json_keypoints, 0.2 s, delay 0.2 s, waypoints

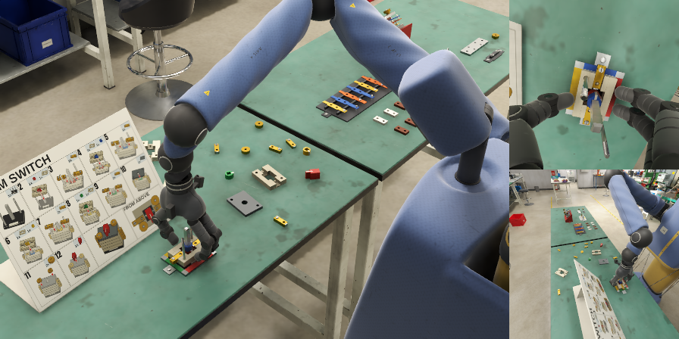R 604 196 33, -5 -1 -100, -97 -26 5, 60, tips 0 -42 165, 15 41 169, -15 41 169. Base. Camera -404 939 1236, 57 -54 -62, -69 -72 0
{"arm": {"points": [610.0, 197.8, 152.5, 642.1, 206.3, 30.5, 565.2, 185.9, 34.9], "thumb": [0.0, -41.6, 165.2], "index": [15.2, 40.6, 169.4], "middle": [-15.2, 40.6, 169.3]}, "base": [0.0, 0.0, 0.000]}

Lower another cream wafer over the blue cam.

{"arm": {"points": [610.3, 198.2, 162.2, 641.9, 206.3, 39.9, 564.5, 185.9, 44.9], "thumb": [0.0, -42.2, 167.5], "index": [15.2, 40.6, 169.0], "middle": [-15.2, 40.7, 168.9]}, "base": [0.1, 0.2, 0.000]}
